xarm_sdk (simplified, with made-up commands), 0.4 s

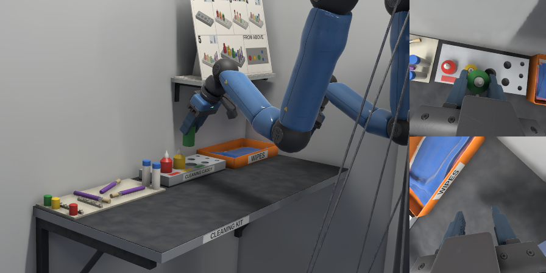R 428 -274 97, 42 0 -91, -52 -82 -24, 50. L 583 104 160, 54 2 -84, 4 -100 -1, 37. Base. Camera -567 1476 517, 61 -77 -21, -78 -63 5
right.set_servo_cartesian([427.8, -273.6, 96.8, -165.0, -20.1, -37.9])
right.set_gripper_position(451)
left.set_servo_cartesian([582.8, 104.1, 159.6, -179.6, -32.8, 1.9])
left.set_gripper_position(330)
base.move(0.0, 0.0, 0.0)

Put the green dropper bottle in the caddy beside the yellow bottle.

left.set_servo_cartesian([602.9, 59.0, 117.6, -179.9, -32.8, 1.8])
left.set_gripper_position(240)
